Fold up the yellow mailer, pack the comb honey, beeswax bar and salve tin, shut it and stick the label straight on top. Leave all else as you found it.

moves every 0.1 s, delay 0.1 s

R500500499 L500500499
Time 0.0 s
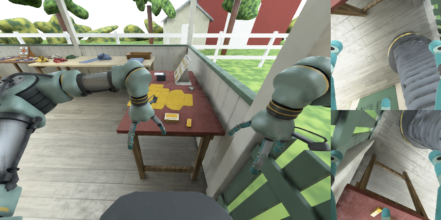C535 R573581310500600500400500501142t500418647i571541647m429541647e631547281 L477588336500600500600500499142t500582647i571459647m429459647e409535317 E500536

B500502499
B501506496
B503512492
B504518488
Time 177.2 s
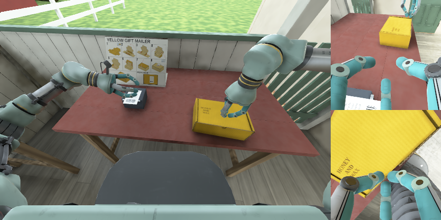C548 R564590327500600500500500400008t500488647i511506647m489506647e626527290 L465582355594534504521453414040t500528647i524486647m475486646e377572293 E500549

B501523514
hold
hold
L504501498 B500500500
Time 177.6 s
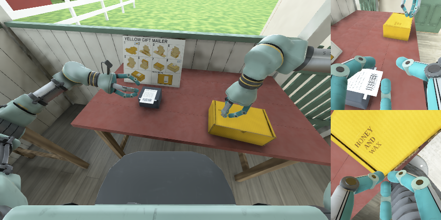C548 R565591327500600500500500400008t500488647i511506647m489506647e627527289 L466582355594534504521453414040t500528647i524486647m475486646e378572293 E500549

L501517498
L499536497500500500500
L503548497
L510549498
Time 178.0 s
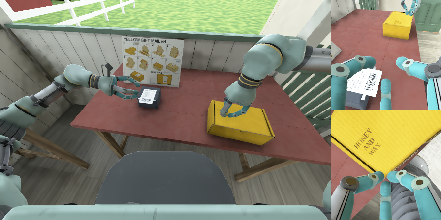C548 R564591327500600500500500400008t500488647i511506647m489506647e625527290 L465586355594534504521453414040t500528647i524486647m475486646e376574292 E500549

L512548499
L511545499
L508533499
hold
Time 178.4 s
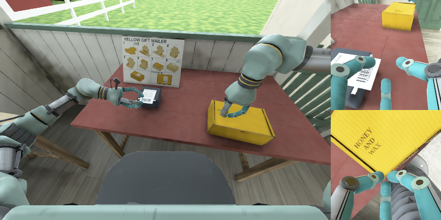C548 R564591327500600500500500400008t500488647i511506647m489506647e625527290 L467602355594534504521453414040t500528647i524486647m475486646e379582291 E500549

hold
hold
hold
hold
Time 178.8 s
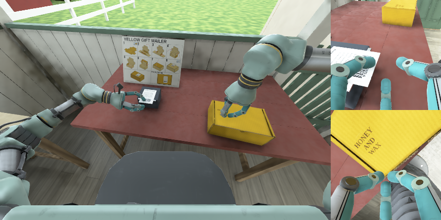C548 R564591327500600500500500400008t500488647i511506647m489506647e625527290 L468607355594534504521453414040t500528647i524486647m475486646e380585291 E500549

hold
hold
L502498499
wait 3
L505500506
L508502514500501500500
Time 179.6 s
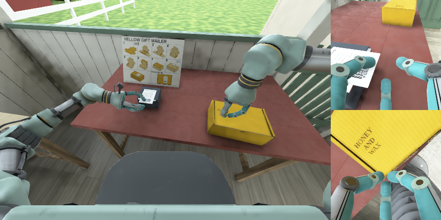C548 R564591327500600500500500400008t500488647i511506647m489506647e625527290 L469606355594534504521453414040t500528647i524486647m475486646e380584291 E500549

L511502521
L510502522
L508500515
L504499508
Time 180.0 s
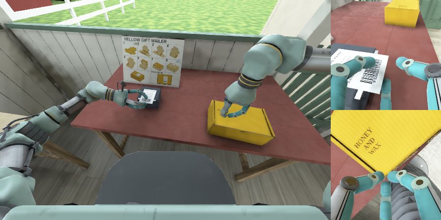C548 R564591327500600500500500400008t500488647i511506647m489506647e625527290 L471607361594534503520453414040t500528647i524486647m475486646e385585296 E500549

hold
hold
hold
Lt500496500i496503500m503502500
Lt500495500i495503500m504502500
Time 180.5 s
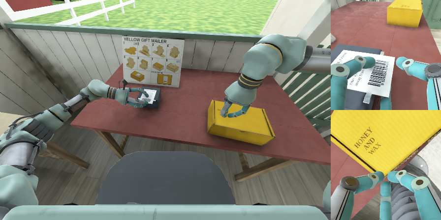C548 R564591327500600500500500400008t500488647i511506647m489506647e625527290 L472607363594534503520453414040t500528647i524486647m475486646e386585298 E500549

Lt500495500i495503500m504502500
Lt500495500i495503500m504502500
Lt500495500i495503500m504502500
Lt500495500i495503499m504502500
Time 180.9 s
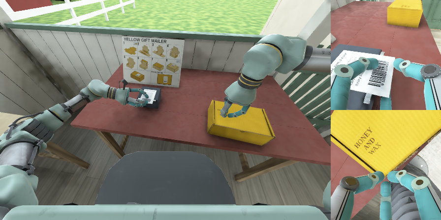C548 R564591327500600500500500400008t500488647i511506647m489506647e625527290 L472607363594534503520453414029t500522647i519489647m480488646e386585298 E500549

Lt500495500i495503499m504502500
Lt500495500i495503500m504503500
Lt500495500i496502500m504503500
Lt500495500i496502500m504503500
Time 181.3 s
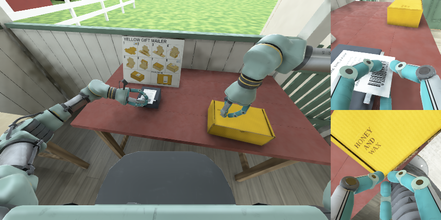C548 R564591327500600500500500400008t500488647i511506647m489506647e625527290 L472607363594534503520453414016t500515647i513493647m484491647e386585298 E500549

Lt500495500i495503500m505502500
Lt500495500m505502500
Lt500495500i495503500m505502500
Lt500495500i495502500m505503500
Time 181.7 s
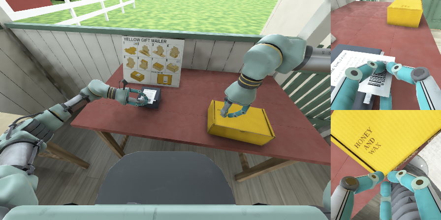C548 R564591327500600500500500400008t500488647i511506647m489506647e625527290 L472607363594534503520453414004t500509647i508496647m489494647e386585298 E500549

Li496502499m505503499
Lt500496497i494503496m506504496
Lt500491494i488507491m512507492
Lt500487492i482510487m517510488
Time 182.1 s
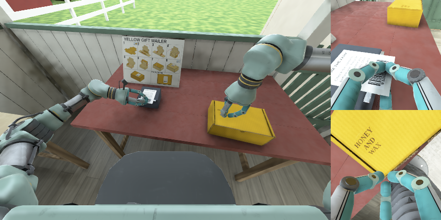C548 R564591327500600500500500400008t500488647i511506647m489506647e625527290 L472607363594534503520453414001t500507648i507496648m490494648e386585298 E500549

Lm517510488
Lt500491495i487507492m512507492
hold
hold
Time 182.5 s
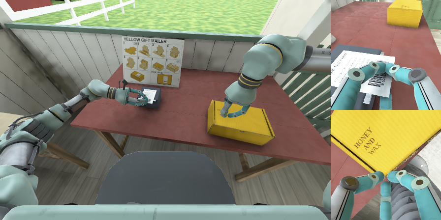C548 R564591327500600500500500400008t500488647i511506647m489506647e625527290 L472607363594534503520453414000t500506646i506497647m491495647e386585298 E500549

hold
hold
L501500499
hold
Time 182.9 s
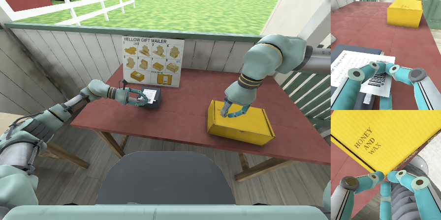C548 R564591327500600500500500400008t500488647i511506647m489506647e625527290 L472607363594534503520453414000t500506646i506497647m491495647e386585298 E500549

hold
L501495498499500501500
L501489497498500501500
L500482496492500502500
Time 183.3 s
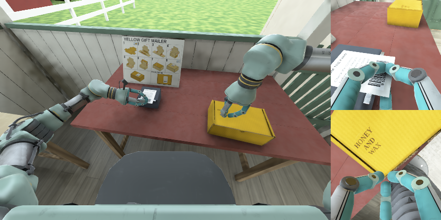C548 R564591327500600500500500400008t500488647i511506647m489506647e625527290 L472607363594534503520453414000t500506646i506497647m492495646e386585298 E500549

L500478496486500503500
L500475498481500504500
L501475500478500504500
L502475502477500504500
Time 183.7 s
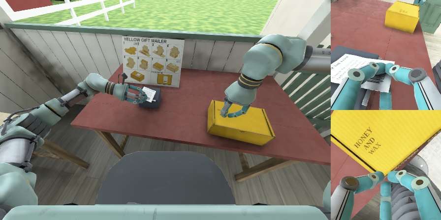C548 R564591327500600500500500400008t500488647i511506647m489506647e625527290 L472600362593537498522441422000t500506646i506496647m493495646e386580300 E500549

L502474503477500504500
L502472503476500505500
L502470503476500505500
L503468504476500505500
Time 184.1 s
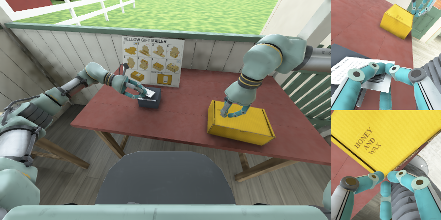C548 R564591327500600500500500400008t500488647i511506647m489506647e625527290 L472592363591539487525424440000t500506646i506496647m493495646e389573306 E500549

L503466505477500504500
L503459506477500504500
L503455507478500504500
L502464505485500503500
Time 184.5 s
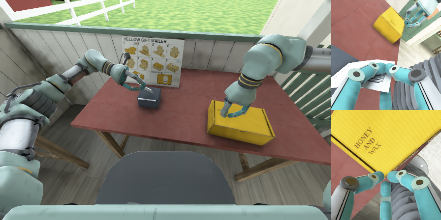C548 R564591327500600500500500400008t500488647i511506647m489506647e625527290 L472581365589539477529412463000t500506646i506496647m493495646e395565312 E500549

L502479502
hold
L501497499499500500500
hold
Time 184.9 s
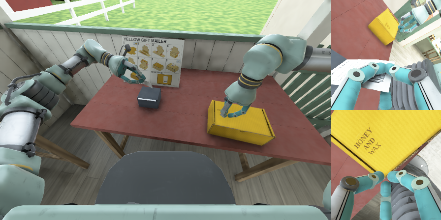C548 R564591327500600500500500400008t500488647i511506647m489506647e625527290 L472574366588538473531409472000t500506646i506496647m493495646e399559315 E500549

hold
hold
hold
B500499500
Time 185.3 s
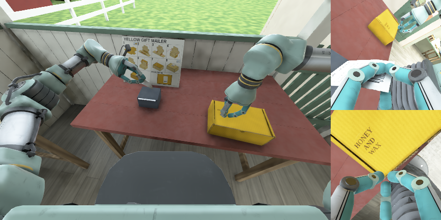C548 R564591327500600500500500400008t500488647i511506647m489506647e625527290 L472574366588538473530409472000t500506646i506496647m493495646e399559316 E500549

B499493496
B497482488
B494468479
B492456472
